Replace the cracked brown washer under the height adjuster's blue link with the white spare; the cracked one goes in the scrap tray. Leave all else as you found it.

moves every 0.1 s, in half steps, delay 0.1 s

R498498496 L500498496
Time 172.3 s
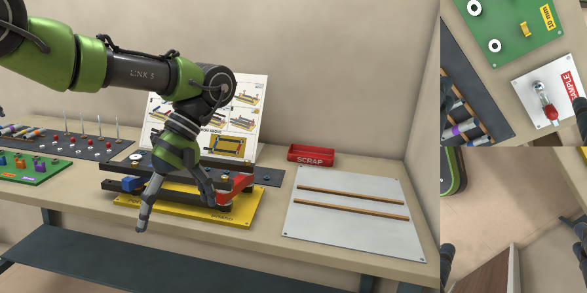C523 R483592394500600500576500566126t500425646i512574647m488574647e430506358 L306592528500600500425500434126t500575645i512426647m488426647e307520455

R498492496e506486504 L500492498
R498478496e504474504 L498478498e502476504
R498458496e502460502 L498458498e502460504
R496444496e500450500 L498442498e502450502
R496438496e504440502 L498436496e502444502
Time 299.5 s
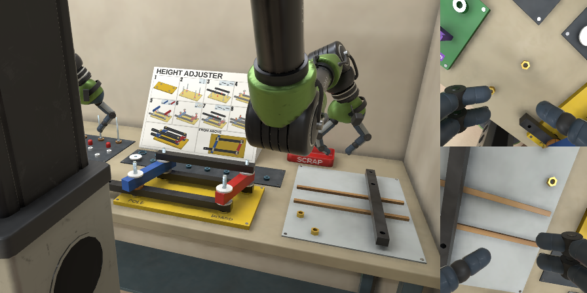C523 R573591462491600497401491487044t500469629i512530631m488529630e526544383 L409591493495600498595505532043t500531630i512470631m488470631e402549403

R354506526500440502500
R354506526500442502500
R354504526502442502500
R354504526502442502500
R354504524502442502500
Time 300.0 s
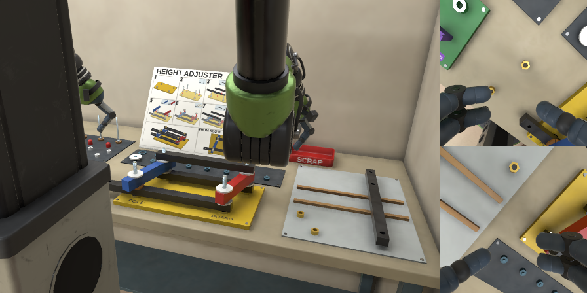C523 R543592467493600494415490448044t500469629i512530631m488530630e516547378 L409592493495600498595505532043t500531630i512470631m488470631e402549403

R354504526502442502500
R354506526502440502500
R354506526500440502500
R360504524500442502500
R366504523500446502500
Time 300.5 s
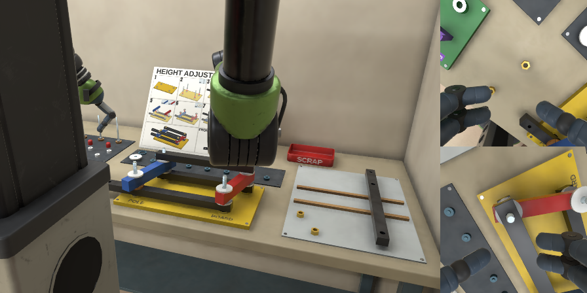C523 R512594473496600491445490417044t500469629i512530631m488530630e509548377 L409592493495600498595505532043t500531630i512470631m488470631e402549403

R384502520502454502500
R409502516502464502500
R439502510502476502500
R468500504502486502500
hold
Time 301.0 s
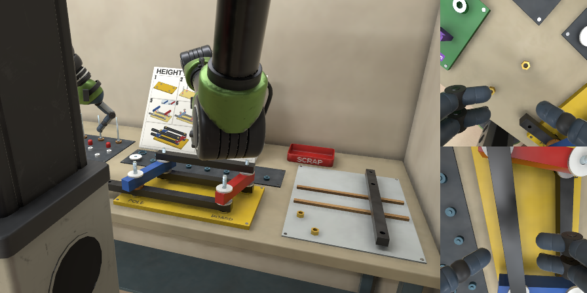C523 R492594477498600491470490405044t500469629i512530631m488530630e504546380 L409592493495600498595505532043t500531630i512470631m488470631e402549403

R496498498500498502500
hold
hold
R502518498
R504536498
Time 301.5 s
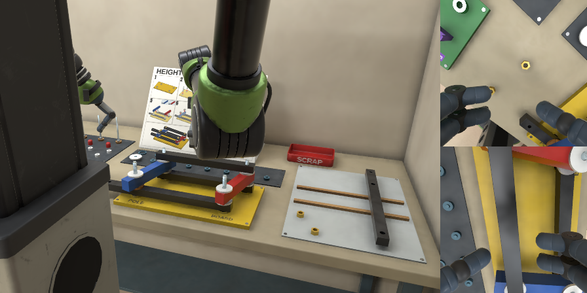C523 R491594477497600490471490405044t500469629i512530631m488530630e504546381 L409592493495600498595505532043t500531630i512470631m488470631e402549403

R504552498
R504554498
R502550498
R502540498
R502526498
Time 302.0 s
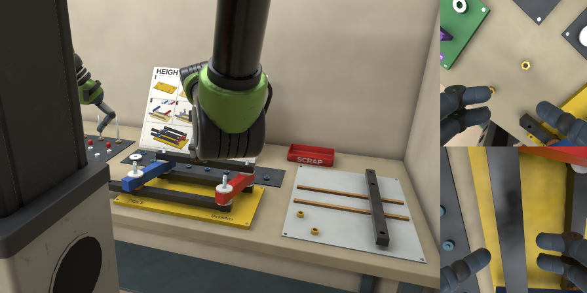C523 R492605477497599490471490405044t500469629i512530631m488530630e504546380 L409592493495600498595505532043t500531630i512470631m488470631e402549403

hold
hold
Rt500504500i500496500m500496500
Ri500495500m500495500
Rt500504500i500495500m500495500
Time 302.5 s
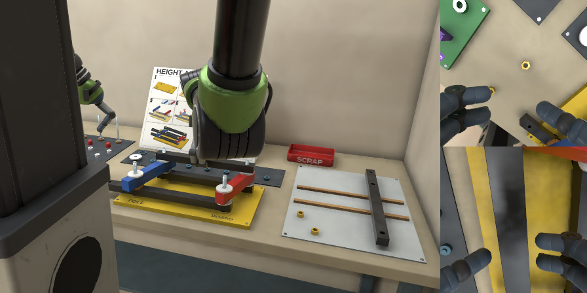C523 R492607477497599490471490405040t500471629i512528631m488528630e504546380 L409592493495600498595505532043t500531630i512470631m488470631e402549403

Rt500504500i500495500m500495500
Rt500504500i500495500m500495500
Rt500504500i500495500m500495500
Rt500504500i500495500m500495500
Rt500504500i500495500m500495500
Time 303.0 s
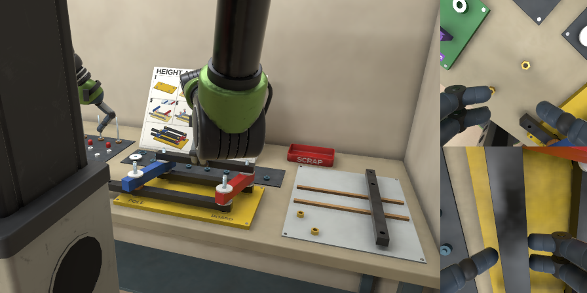C523 R492607477497599490471490405027t500477629i512521631m488520630e504546380 L409592493495600498595505532043t500531630i512470631m488470631e402549403

Rt500504501i500499500m500501500
R500498498t500500501m500499500
Rt500504498i500496498m500496498
Rt500508494i500492496m500492496
Rt500512492i500490495m500490495
R500494498t500511494m500491496 L500498498
